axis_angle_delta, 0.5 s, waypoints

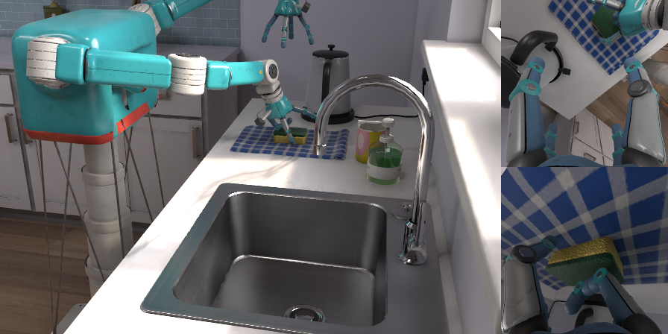R 539 151 941, 32 29 -90, -33 93 18, 97, tips 0 -55 123, -17 0 79, 0 55 124, -93 0 111. L 505 301 1187, 0 0 -100, 0 -100 0, 126, tips 0 73 123, 73 0 123, 0 -73 123, -73 0 123. Camera 780 -1455 1506, -20 90 -39, 98 22 0

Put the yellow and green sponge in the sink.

right position: 0.0 0.0 0.0; gripper: 4.8; thumb: 0.0 2.6 0.0; index: 0.0 0.0 0.0; middle: 0.0 -2.3 0.0; ring: 0.1 0.0 0.0
left position: 0.0 0.0 0.0
